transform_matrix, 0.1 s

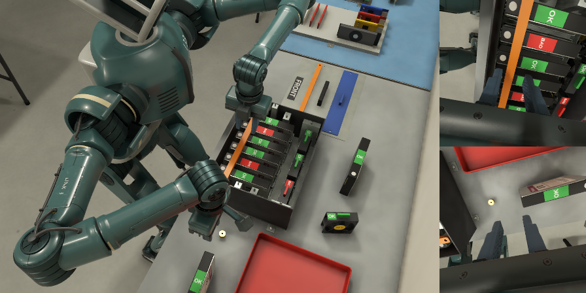R 347 -300 192, 0 0 -100, 0 -100 0, 32. L 312 24 168, 0 0 -100, 100 -1 0, 33. Base. Camera 514 -627 1017, -23 54 -81, 92 39 -1
right matrix: 1.000 -0.004 -0.001 0.347 -0.004 -1.000 -0.002 -0.300 -0.001 0.002 -1.000 0.192; gripper: 0.032
left matrix: 0.013 1.000 0.001 0.312 1.000 -0.013 0.001 0.024 0.001 0.001 -1.000 0.168; gripper: 0.033
base: 0.000 0.000 0.000

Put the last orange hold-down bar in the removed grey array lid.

right matrix: 1.000 -0.004 -0.001 0.347 -0.004 -1.000 -0.001 -0.299 -0.001 0.001 -1.000 0.192
left matrix: 0.013 1.000 0.000 0.308 1.000 -0.013 -0.007 0.011 -0.007 0.001 -1.000 0.168
